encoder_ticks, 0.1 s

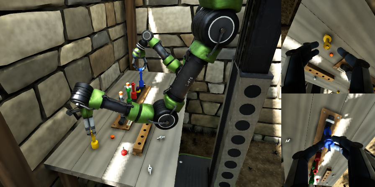R joints 12 10 126 22 -103 155, 499 -269 991, -4 -2 -100, -91 -42 4, 18, tips 0 -18 144, 12 17 146, -12 17 146. L joints 20 19 99 40 -102 118, 572 328 921, 0 0 -100, 57 -82 0, 47, tips 0 33 145, 12 -32 146, -12 -31 146. Torso joints 621. Base. Camera 133 889 1476, 27 -83 -50, -96 -28 -5
2181,2162,3478,2297,876,3809,18,0,-18,144,12,17,146,-12,17,146,2279,2264,3170,2500,883,3394,47,0,33,145,12,-32,146,-12,-31,146,621,0,0,2048

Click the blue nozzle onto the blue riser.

2181,2148,3467,2295,899,3799,3,0,11,129,12,-10,132,-12,-10,132,2279,2238,3112,2491,948,3340,48,0,33,145,12,-33,146,-12,-32,146,620,0,0,2048
